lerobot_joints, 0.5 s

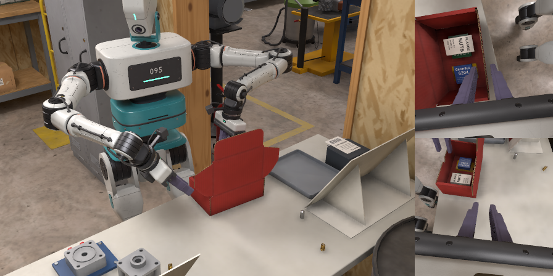R joints 93 31 -95 59 132 -75 -70, 587 -102 994, -5 64 -77, 100 4 -3, 25. L joints 93 46 -94 116 94 -77 -19, 407 131 923, 1 -18 -98, -100 -4 -1, 30. Torso joints 360. Base. Camera 1652 -584 1812, -77 41 -49, 47 88 -2
{"right_j1.pos": 93.1, "right_j2.pos": 31.5, "right_j3.pos": -94.7, "right_j4.pos": 58.7, "right_j5.pos": 131.6, "right_j6.pos": -74.9, "right_j7.pos": -70.4, "right_grip.pos": 19, "left_j1.pos": 92.6, "left_j2.pos": 46.0, "left_j3.pos": -94.4, "left_j4.pos": 115.5, "left_j5.pos": 93.5, "left_j6.pos": -76.9, "left_j7.pos": -18.6, "left_grip.pos": 24, "t1.pos": 359.9, "forward.pos": 0.0, "left.pos": 0.0, "turn_left.pos": 0.0}

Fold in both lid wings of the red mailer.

{"right_j1.pos": 91.1, "right_j2.pos": 31.0, "right_j3.pos": -94.3, "right_j4.pos": 58.9, "right_j5.pos": 130.9, "right_j6.pos": -73.0, "right_j7.pos": -71.0, "right_grip.pos": 19, "left_j1.pos": 90.8, "left_j2.pos": 47.1, "left_j3.pos": -94.6, "left_j4.pos": 116.7, "left_j5.pos": 92.6, "left_j6.pos": -75.0, "left_j7.pos": -18.5, "left_grip.pos": 24, "t1.pos": 359.8, "forward.pos": 0.0, "left.pos": 0.0, "turn_left.pos": 0.0}
